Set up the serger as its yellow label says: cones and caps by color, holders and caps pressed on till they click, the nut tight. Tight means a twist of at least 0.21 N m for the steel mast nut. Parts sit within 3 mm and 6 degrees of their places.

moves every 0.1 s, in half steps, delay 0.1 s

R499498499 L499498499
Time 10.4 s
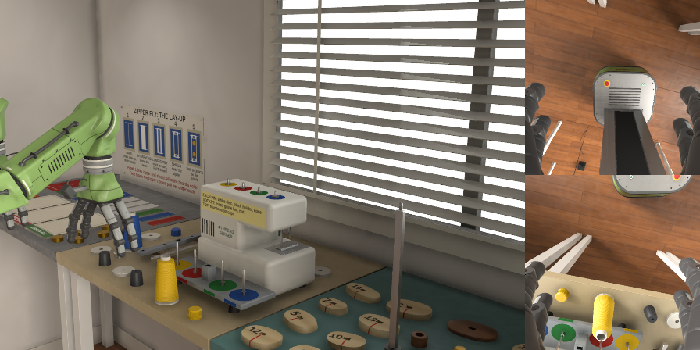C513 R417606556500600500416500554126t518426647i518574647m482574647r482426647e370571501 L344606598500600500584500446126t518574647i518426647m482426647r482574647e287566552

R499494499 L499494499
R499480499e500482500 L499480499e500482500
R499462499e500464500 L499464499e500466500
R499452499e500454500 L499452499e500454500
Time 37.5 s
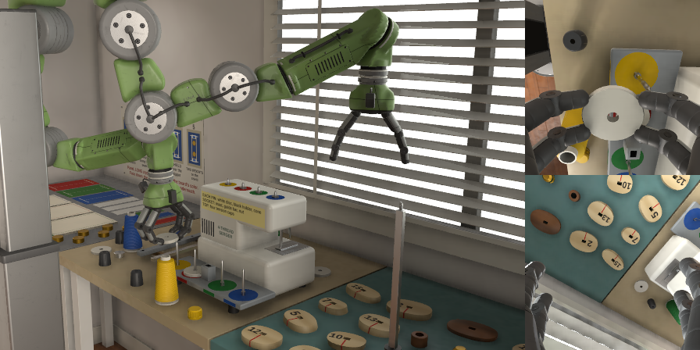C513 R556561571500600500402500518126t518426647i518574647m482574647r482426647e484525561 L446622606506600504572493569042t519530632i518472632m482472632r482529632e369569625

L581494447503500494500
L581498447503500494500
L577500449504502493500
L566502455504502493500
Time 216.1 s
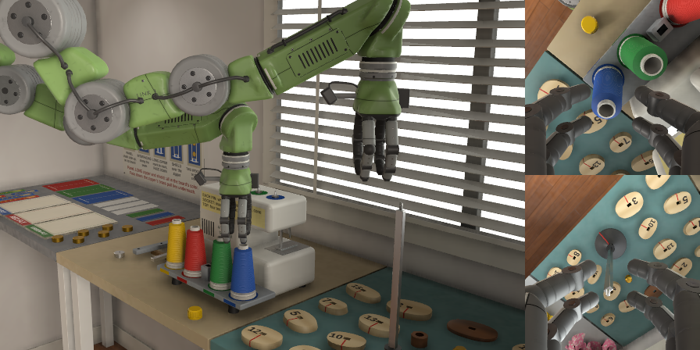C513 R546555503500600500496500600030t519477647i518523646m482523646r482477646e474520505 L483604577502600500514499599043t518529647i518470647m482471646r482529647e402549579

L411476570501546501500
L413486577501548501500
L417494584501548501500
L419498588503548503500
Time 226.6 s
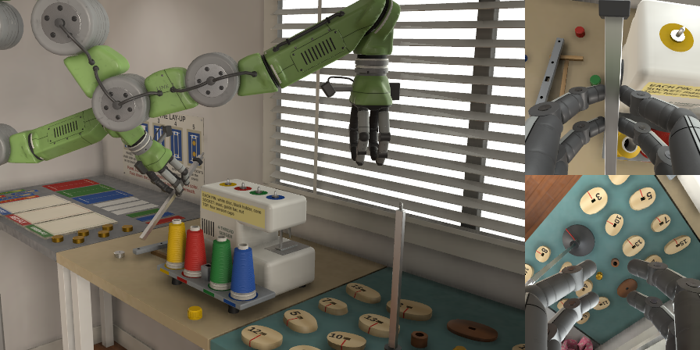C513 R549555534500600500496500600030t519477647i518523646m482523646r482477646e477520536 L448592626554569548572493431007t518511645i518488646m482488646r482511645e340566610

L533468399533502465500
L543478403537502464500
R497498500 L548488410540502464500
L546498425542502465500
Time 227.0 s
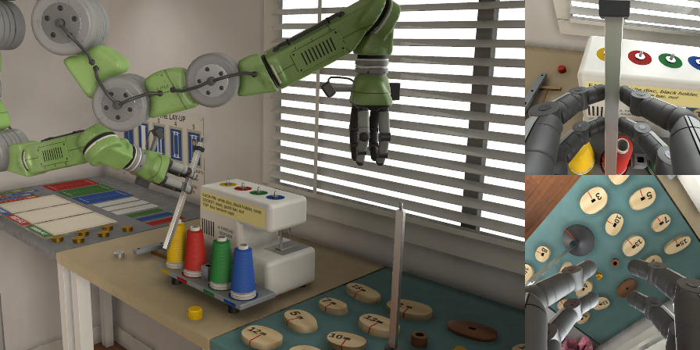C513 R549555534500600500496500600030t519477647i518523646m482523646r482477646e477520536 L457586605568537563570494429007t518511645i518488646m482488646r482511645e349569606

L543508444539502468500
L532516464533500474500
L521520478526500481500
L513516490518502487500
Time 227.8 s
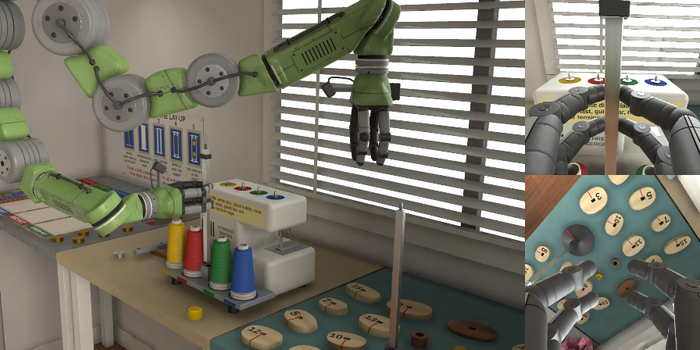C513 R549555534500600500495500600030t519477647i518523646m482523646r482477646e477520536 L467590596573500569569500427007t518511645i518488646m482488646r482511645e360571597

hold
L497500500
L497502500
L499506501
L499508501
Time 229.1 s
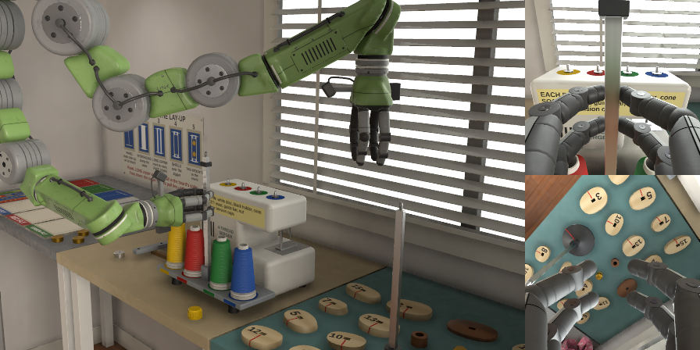C513 R549555534500600500496500600030t519477647i518523646m482523646r482477646e477520536 L467595596573500569569500427007t518511645i518488646m482488646r482511645e362572596

L497508500
L496510502
L496510502
L497508500
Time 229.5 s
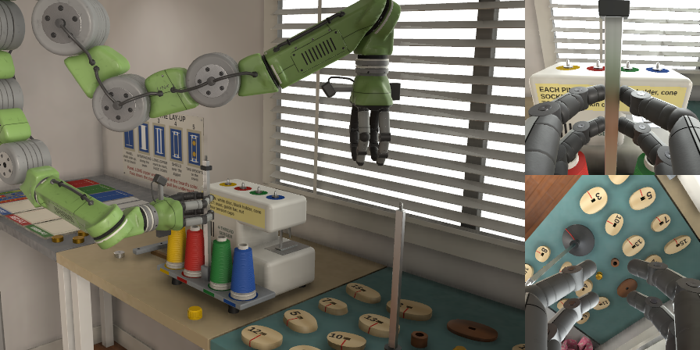C513 R549555534500600500496500600030t519477647i518523646m482523646r482477646e477520536 L467597596573500569569500427007t518511645i518488646m482488646r482511645e362572596

L497508500
L497508500
L497508500
L497508500
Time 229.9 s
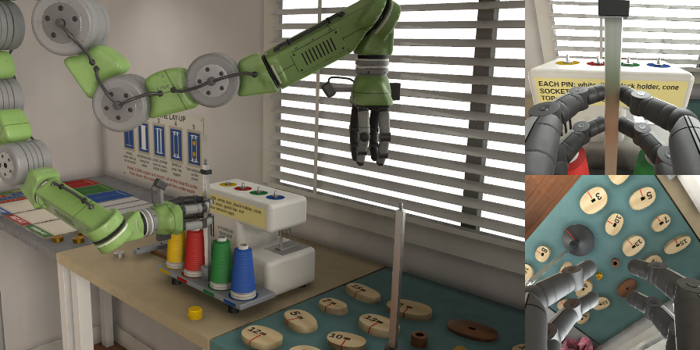C513 R549555534500600500496500600030t519477647i518523646m482523646r482477646e477520536 L467599596573500569569500427007t518511645i518488646m482488646r482511645e363572595

L497508500
L497506500
L497506500
L497506500
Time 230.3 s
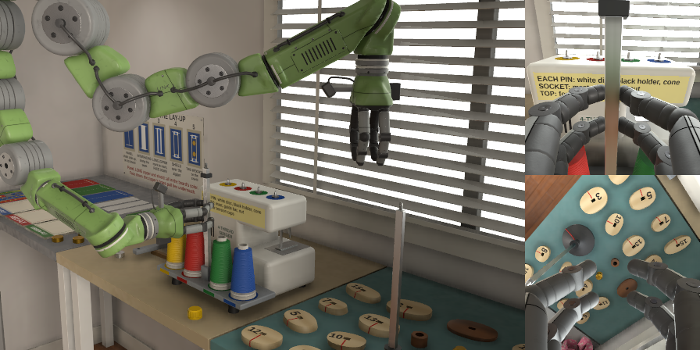C513 R549555534500600500496500600030t519477647i518523646m482523646r482477646e477520536 L467601596573500569569500427007t518511645i518488646m482488646r482511645e364572595

L494506500
hold
L497498503
hold
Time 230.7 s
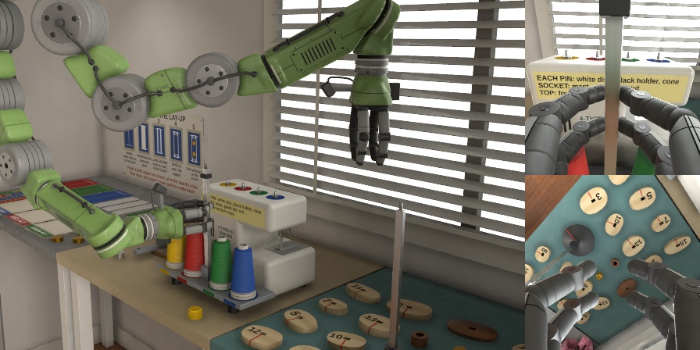C513 R549555534500600500496500600030t519477647i518523646m482523646r482477646e477520536 L467601595573500569569500427007t518511645i518488646m482488646r482511645e364572595

hold
hold
hold
hold
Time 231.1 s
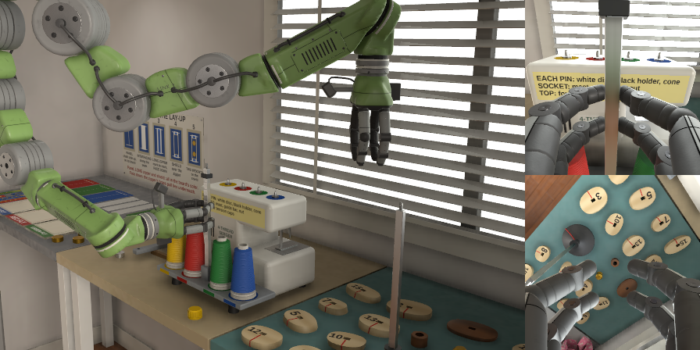C513 R549555534500600500496500600030t519477647i518523646m482523646r482477646e477520536 L467601596573500569569500427007t518511645i518488646m482488646r482511645e363572595

L494498500t500485493i500524488m500524488r500478489
Lt500501500i500501500m500501500r500499500
Li500499500m500499500r500501500
Lt500501500i500499500m500498500
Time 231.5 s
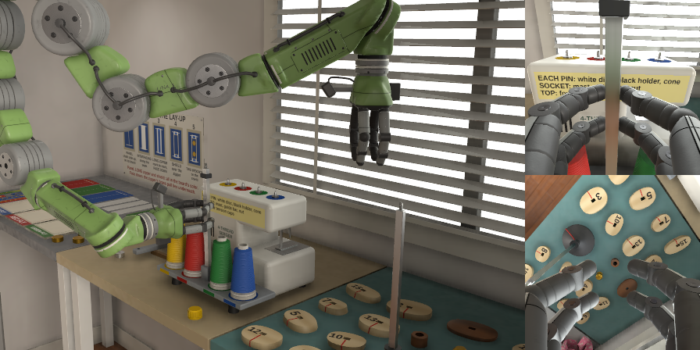C513 R549555534500600500496500600030t519477647i518523646m482523646r482477646e477520536 L467601596573500569569500427011t518513646i518486647m482486646r482514646e363572595

Lt500501499i500499499r500501499
L494496497t500502499i500498499m500498499r500501499
L489496492t500509500i500491500m500491500r500509500
L483496486t500511501i500488500m500489500r500513500
L470494482499500501500i500491501m500491501r500510501
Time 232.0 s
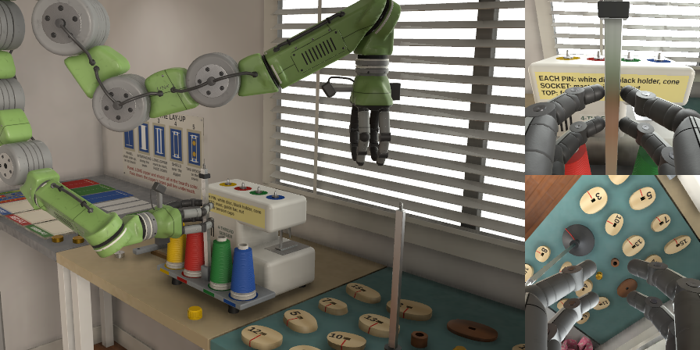C513 R549555534500600500496500600030t519477647i518523646m482523646r482477646e477520536 L466601594573500569569500427021t518519645i518481646m482481646r482518646e362572595

L457492481496500504500
L449490495490500510500
L448488520483500515500
L452492551478498520500
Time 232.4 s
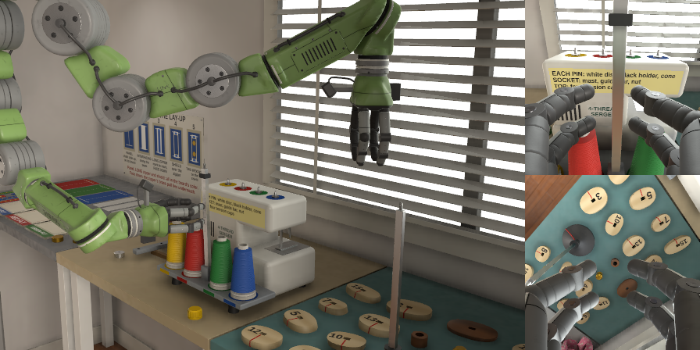C513 R549555533500600500496500600030t519477647i518523646m482523646r482477646e477520536 L457599592573508568568500427035t518525646i518474647m482475647r482526646e354573601

L459494574472498526500
L468498591468498528500
L471500602465498530500
L474506608465498533500
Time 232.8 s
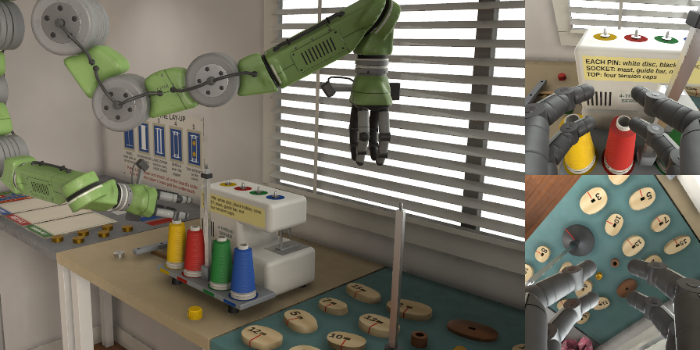C513 R549555534500600500496500600030t519477647i518523646m482523646r482477646e477520536 L449600610568537563569497428035t518525646i518474647m482475647r482526646e339570612

L480510608467498532500
L483518608467498532500
L484524606467498532500
L487530606468498533500
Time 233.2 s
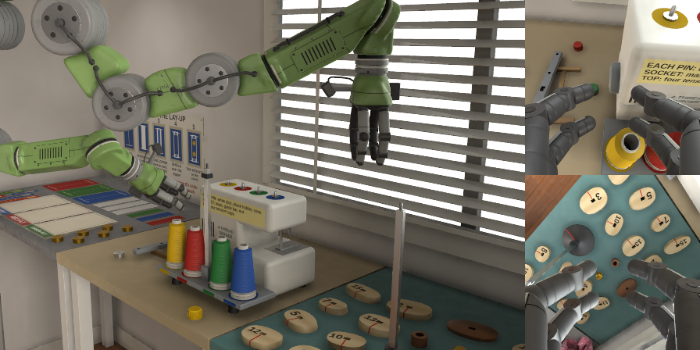C513 R549555534500600500496500600030t519477647i518523646m482523646r482477646e477520536 L445604633554567550571496429035t518525646i518474647m482475647r482526646e335567610

L487536606468498533500
L487542604468498533500
L485548602468498533500
L485552597468498533500
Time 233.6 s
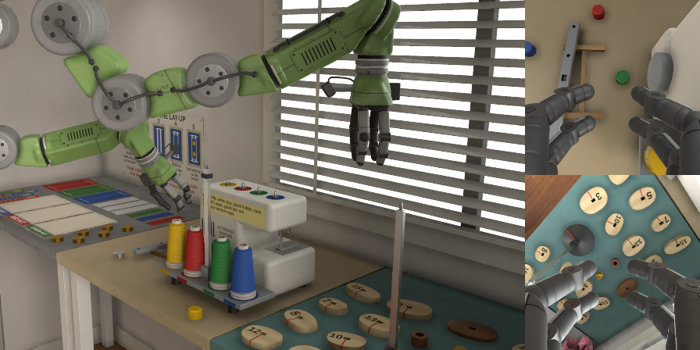C513 R549555534500600500496500600030t519477647i518523646m482523646r482477646e477520536 L442613655534589532572497431035t518525646i518474647m482475647r482526646e350565611

L486556589470500532500
L489554575474500530500
L491552561478498526500
L491544544482498522500
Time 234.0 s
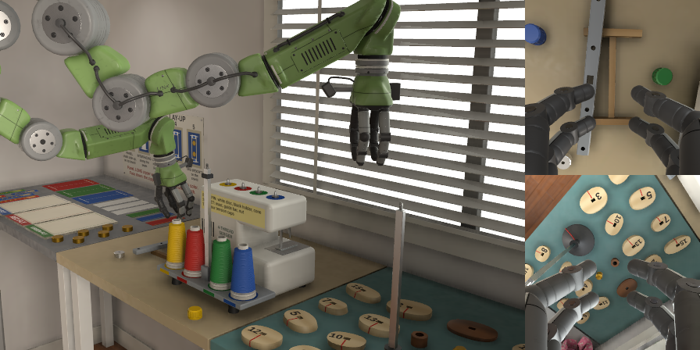C513 R549555534500600500495500600030t519477647i518523646m482523646r482477646e477520536 L439625673512599511573498432035t518525646i518474647m482475647r482526646e369561626

L492536528485500516500
L495526517490500510500
L496516510494500506500
hold
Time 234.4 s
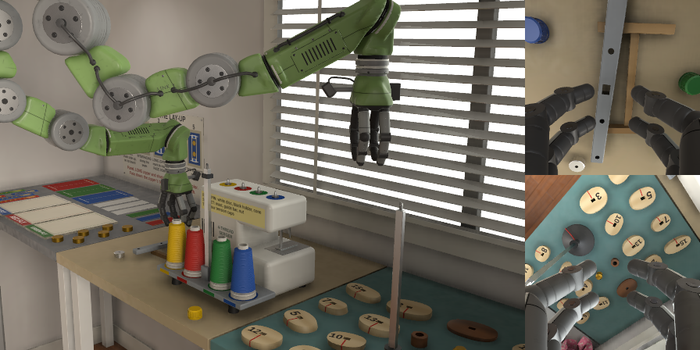C513 R549555534500600500495500600030t519477647i518523646m482523646r482477646e477520536 L438633679501600500574499432035t518525646i518474647m482475647r482526646e377558633

hold
hold
hold
hold
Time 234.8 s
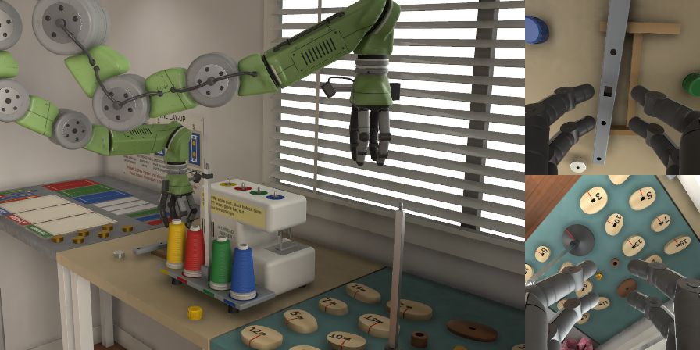C513 R549555534500600500496500600030t519477647i518523646m482523646r482477646e477520536 L438633679500600500574499432035t518525646i518474647m482475647r482526646e377558633

L499500499
hold
hold
hold
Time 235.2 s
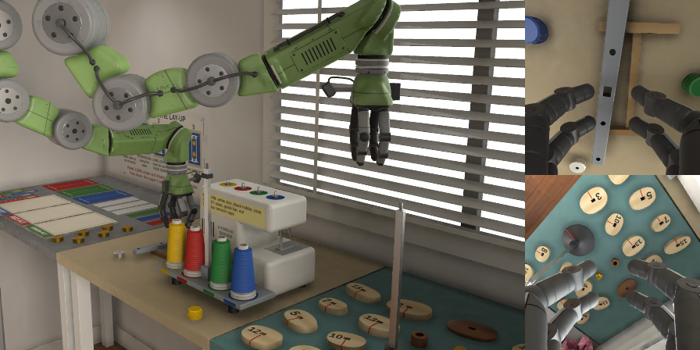C513 R549555534500600500496500600030t519477647i518523646m482523646r482477646e477520536 L438634679500600500574500432035t518525646i518474647m482475647r482526646e377558633

L496502502500504500500
L494504503501508501500
L493508504501510501500
L492516506500512500500
